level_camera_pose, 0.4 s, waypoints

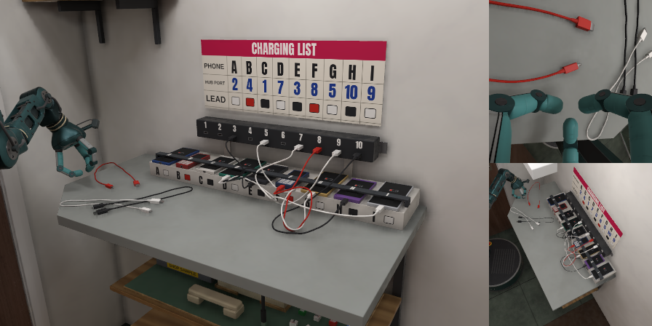R -473 439 1229, 45 87 -21, 1 -24 -97, 22, tips 0 -19 137, 17 10 137, -17 10 136. Base. Camera 491, -1 33 95, 100 3 0
R382610557545587479501476403022t500500500i500500500m500500500 B500500500

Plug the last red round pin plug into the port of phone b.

R393615559543587475493475403022
